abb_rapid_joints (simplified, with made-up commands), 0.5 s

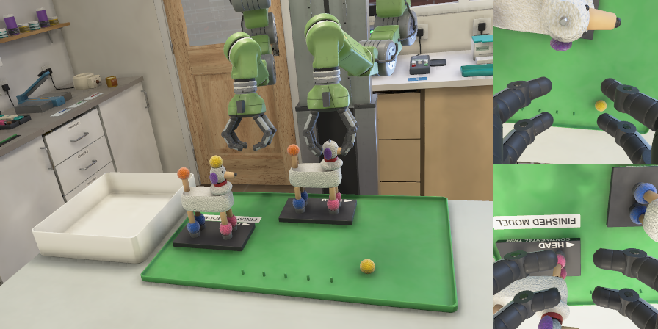R joints -11 -39 79 79 126 136 49, 443 -140 196, 21 0 -98, 1 100 0, 27, tips 18 -21 131, 18 22 131, -18 21 131, -18 -21 130. L joints -17 -17 79 57 53 -144 -13, 502 82 224, 16 1 -99, -8 100 0, 43, tips 19 29 147, 18 -29 146, -18 -29 147, -18 29 147. Torso joints 837. Base. Camera 1502 264 647, -85 -34 -40, -31 94 -15
T_ROB_R: MoveAbsJ [-10.6,-38.8,78.9,78.9,126.3,136.4,49.1], v10, fine, tool0;
T_ROB_R: g_MoveTo 26.9;
T_ROB_R: Set_thumb [18.4,-21.3,130.5];
T_ROB_R: Set_index [18.4,21.6,130.8];
T_ROB_R: Set_middle [-18.4,21.4,130.5];
T_ROB_R: Set_ring [-18.4,-21.4,130.4];
T_ROB_L: MoveAbsJ [-17.3,-17.3,79.3,57.3,53.1,-143.6,-13.1], v10, fine, tool0;
T_ROB_L: g_MoveTo 42.5;
T_ROB_L: Set_thumb [18.5,29.4,146.8];
T_ROB_L: Set_index [18.4,-29.2,146.4];
T_ROB_L: Set_middle [-18.4,-29.2,146.7];
T_ROB_L: Set_ring [-18.4,29.1,146.7];
Set_torso [836.9];
Set_base [0.0,0.0,0.0];

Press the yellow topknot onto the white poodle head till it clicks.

T_ROB_R: MoveAbsJ [-10.6,-40.3,81.7,77.5,126.6,136.1,49.3], v30, fine, tool0;
T_ROB_R: g_MoveTo 27.0;
T_ROB_R: Set_thumb [18.4,-22.0,130.6];
T_ROB_R: Set_index [18.4,21.1,131.2];
T_ROB_R: Set_middle [-18.4,21.2,130.4];
T_ROB_R: Set_ring [-18.4,-22.0,130.2];
T_ROB_L: MoveAbsJ [-9.5,6.6,55.1,49.7,40.3,-125.1,-28.5], v300, fine, tool0;
T_ROB_L: g_MoveTo 42.8;
T_ROB_L: Set_thumb [18.5,29.5,146.8];
T_ROB_L: Set_index [18.4,-29.3,146.4];
T_ROB_L: Set_ring [-18.4,29.2,146.6];
Set_torso [832.0];
Set_base [0.1,0.0,0.0];
